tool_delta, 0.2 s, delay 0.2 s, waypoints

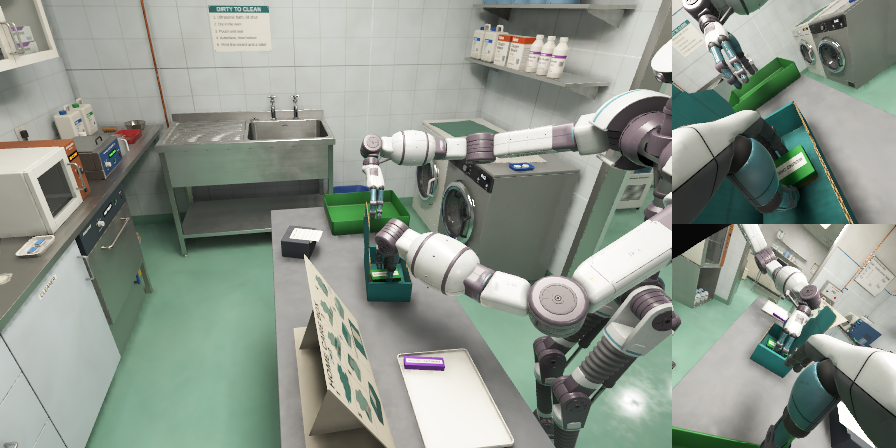R 162 698 1351, 0 99 -15, -4 -15 -99, 119, tips 22 -14 152, 30 129 154, 6 130 155. L 180 804 1073, -1 100 2, 10 2 -100, 51, tips 22 -21 153, 30 -93 155, 6 -93 154. Base. Camera 843, 0 50 87, 100 -1 0

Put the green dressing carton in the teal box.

R500500500t500500500i500500500m500500500 L500501502500500500503t500502500i500498499m500498500 B500500500
